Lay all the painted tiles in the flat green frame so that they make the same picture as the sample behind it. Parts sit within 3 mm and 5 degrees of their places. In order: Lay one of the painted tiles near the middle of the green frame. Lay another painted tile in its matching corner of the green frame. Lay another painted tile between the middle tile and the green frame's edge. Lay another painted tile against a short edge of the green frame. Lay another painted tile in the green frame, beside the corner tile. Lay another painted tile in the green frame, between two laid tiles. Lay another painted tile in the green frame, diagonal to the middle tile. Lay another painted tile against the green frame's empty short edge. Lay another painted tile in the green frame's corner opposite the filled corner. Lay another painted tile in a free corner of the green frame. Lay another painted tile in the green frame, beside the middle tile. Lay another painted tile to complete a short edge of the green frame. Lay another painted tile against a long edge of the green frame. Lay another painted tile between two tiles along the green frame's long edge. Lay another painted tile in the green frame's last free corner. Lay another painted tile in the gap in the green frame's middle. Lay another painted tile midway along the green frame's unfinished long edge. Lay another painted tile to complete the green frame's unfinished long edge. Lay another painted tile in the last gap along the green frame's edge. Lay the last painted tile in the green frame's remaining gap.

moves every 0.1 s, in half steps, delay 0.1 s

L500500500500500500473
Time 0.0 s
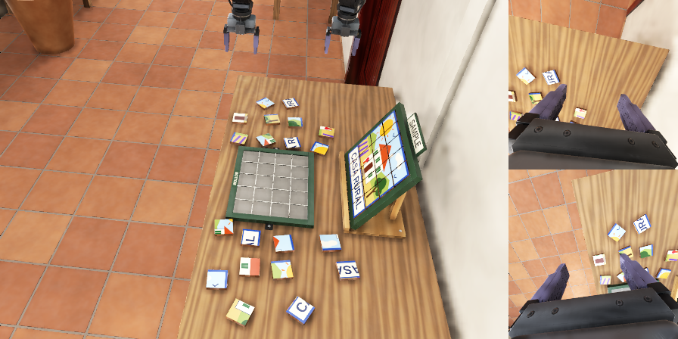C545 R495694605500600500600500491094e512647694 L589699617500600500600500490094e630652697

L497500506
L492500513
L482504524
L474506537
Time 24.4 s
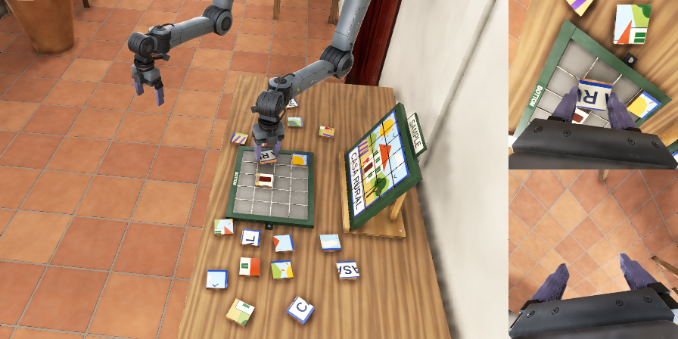C545 R411729576500600500582500442094e471683644 L518741513500600500592500539054e577686579

L454500443500406500500
L455502445498408501500
L460504453498422501500
L469508465499440498500e448456471
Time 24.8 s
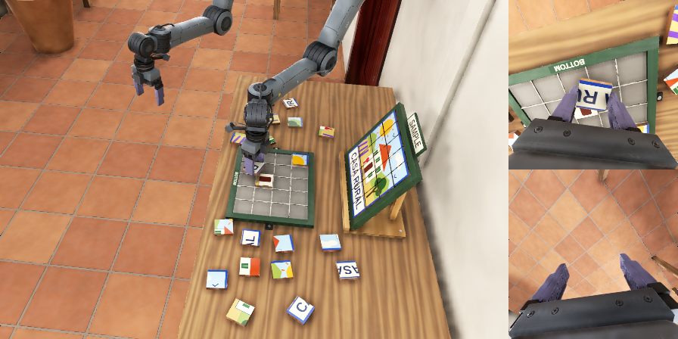C545 R411729576500600500582500442094e471683644 L507741499500600501536500593054e556674566

L481510478499462498500e469470480
L490510487498478501500e481482490
L496506495
L499504498
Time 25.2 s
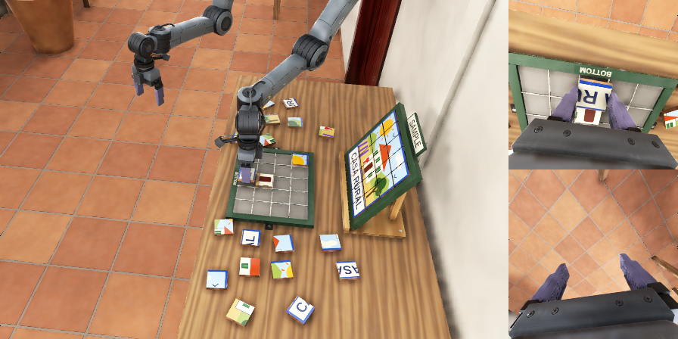C545 R412729576500600500582500442094e471683644 L503743494500600500510500599054e551669563

hold
hold
hold
hold
L500506500
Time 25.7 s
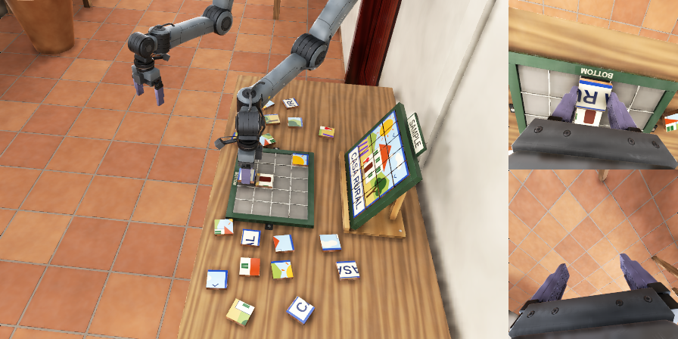C545 R412729576500600500582500442094e471683644 L503744494500600500510500600054e551669563

L502514499500498500500
L500518500
L500516500
L500510500
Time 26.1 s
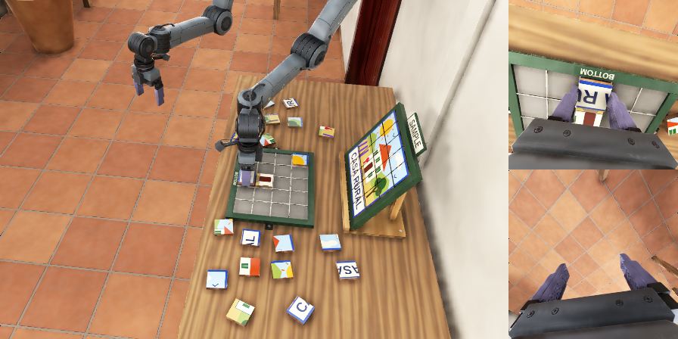C545 R412729576500600500582500442094e471683644 L503747494500600500509500600054e550668563

L499506498500500500513
L500504500
hold
hold
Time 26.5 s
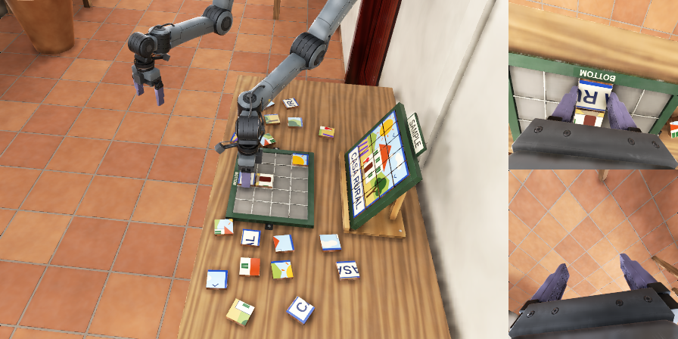C545 R412729576500600500582500442094e471683644 L503748494500600500509500600065e550668563

L500498500
L500486500
L501474502500502500500
L498472511500512500500
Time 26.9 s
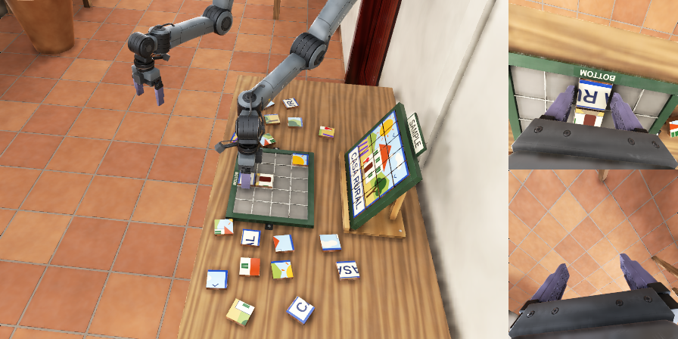C545 R412729576500600500582500442094e471683644 L503746494500600500509500600067e550669563

L496478527500524500500
L494486550500546500500
L489490571500566500500
L487494589502580499500
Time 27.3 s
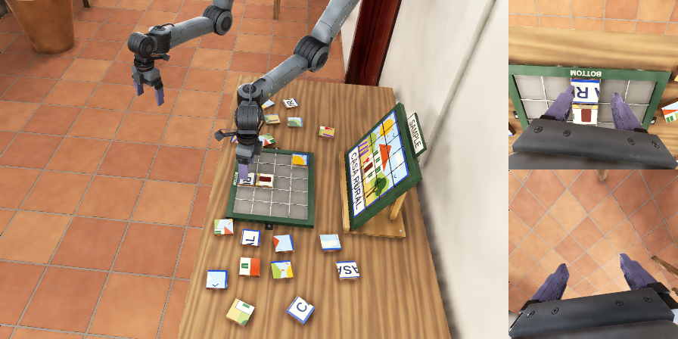C545 R412729576500600500582500442094e471683644 L502741502500600500536501593067e557676570

L485496598502590499500
L483500601500592500500
L485502600500592500500
L486502602502594499500
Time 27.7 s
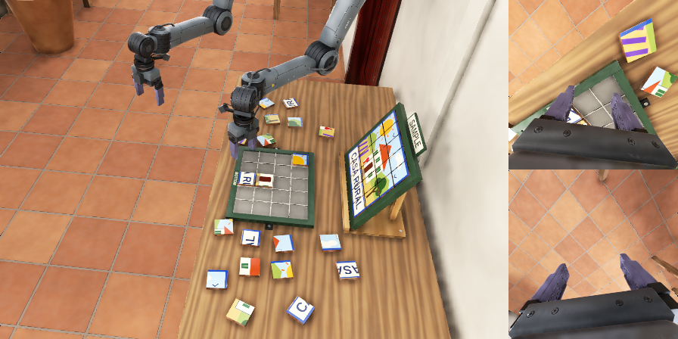C545 R412729576500600500582500442094e471683644 L498741524500600499587500550067e568684581

L486500598502590499500
L487502582500578500500
L489504565500562500500
L493502542503538501500
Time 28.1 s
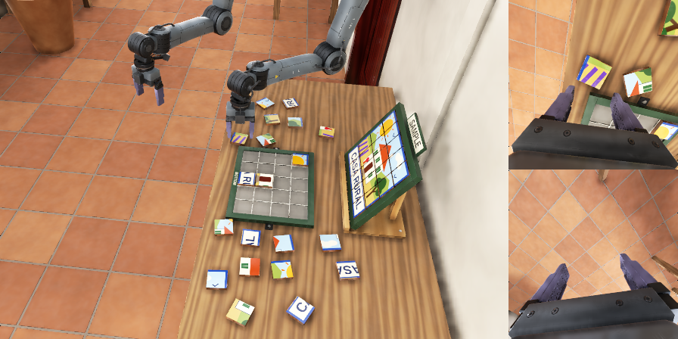C545 R412729576500600500582500442094e471683644 L495741544500600499599500487067e574687588

L496502523503520501500
hold
L499502503500502500500
hold
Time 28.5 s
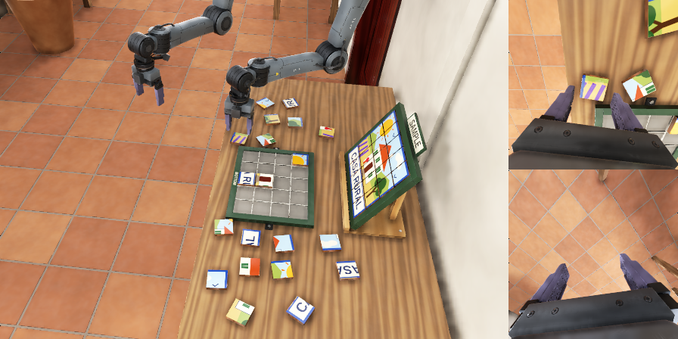C545 R412729576500600500582500442094e471683644 L495741548500600500596500473067e575688589

hold
hold
L501520497
L500538496
L501540497
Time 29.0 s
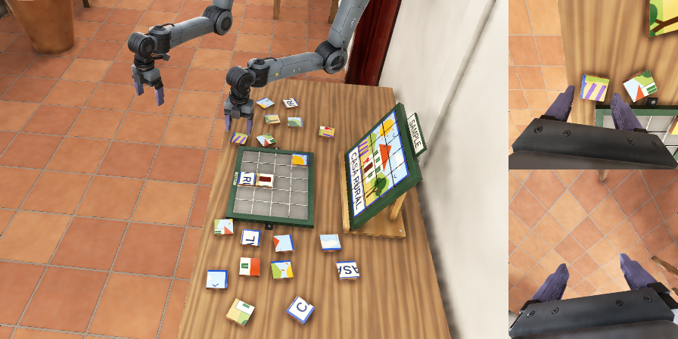C545 R412729576500600500582500442094e471683644 L495745548500600500596500473067e574688590

L499532498
L499522498
L499510498500500500460
L500504500500500500460
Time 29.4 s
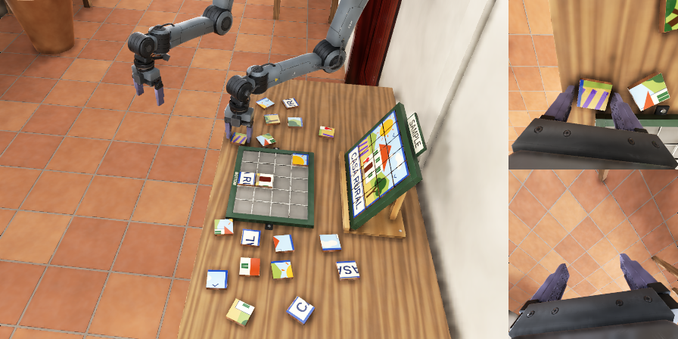C545 R412729576500600500582500442094e471683644 L495751548500600500596500473067e573687591

L500500500500500500460
hold
L500500500500500500460
L500500500500500500490
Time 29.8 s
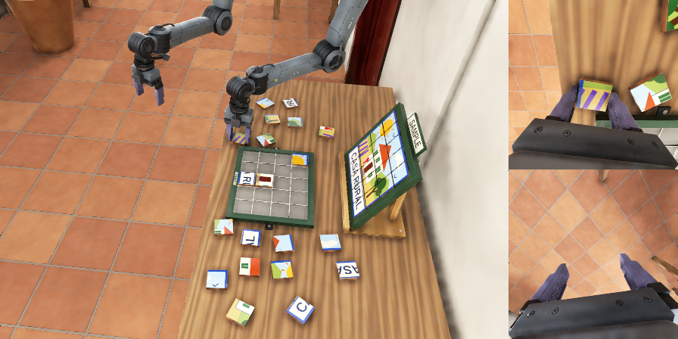C545 R412729576500600500582500442094e471683644 L495751548500600500596500473054e573687591

L500498500500500500490
L500488500500500500490
L502474499
L508466493500510500500
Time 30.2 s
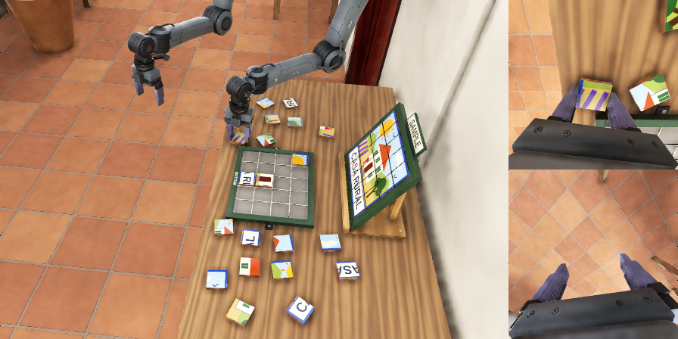C545 R412729576500600500582500442094e471683644 L495750548500600500596500473054e573687590

L515464483500524500500
L529470469500546500500
L541480456500566500500
L552488446500580500500
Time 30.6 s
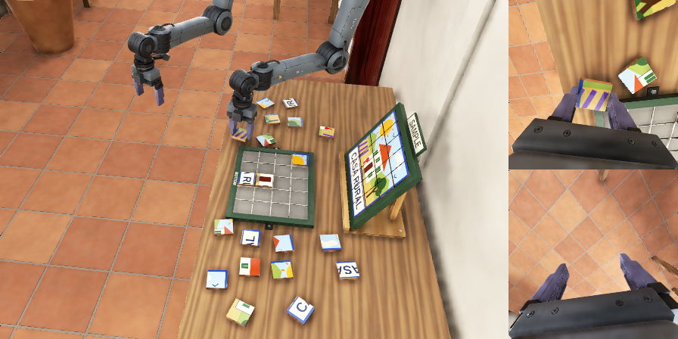C545 R411729576500600500582500442094e471683644 L500742543500600500586500448054e578688589

L557494441500588500500
L560498438499592498500
L558502441499590498500
L549506449500578500500
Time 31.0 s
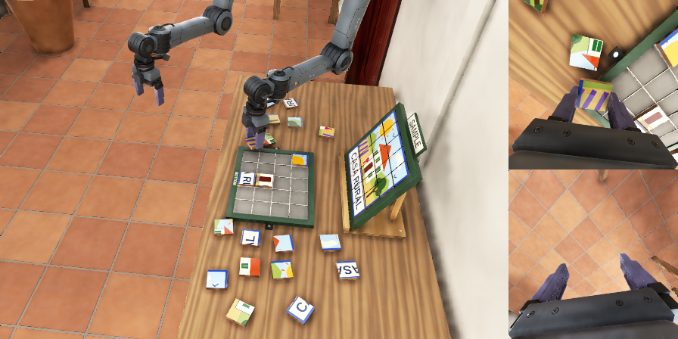C545 R412729576500600500582500442094e471683644 L511741531500600500542500409054e580689589

L537510462500562500500
L525510475500540500500
L514508486500520500500
L504506494498508501500
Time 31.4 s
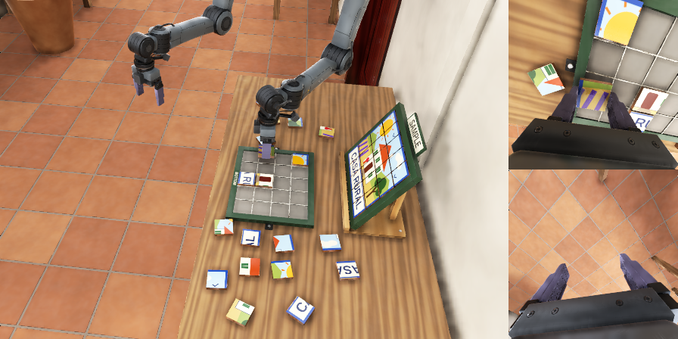C545 R412729576500600500582500442094e471683644 L520743522500600501493501400054e580688588

L501504497
L500502500
hold
hold
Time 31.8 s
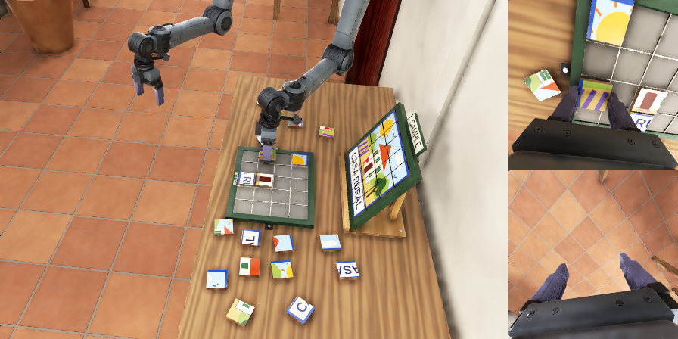C545 R412729576500600500582500442094e471683644 L520744521500600500491500400054e581688587

L500508500500502500500
L500516500
L497518499
L497516499500500500500
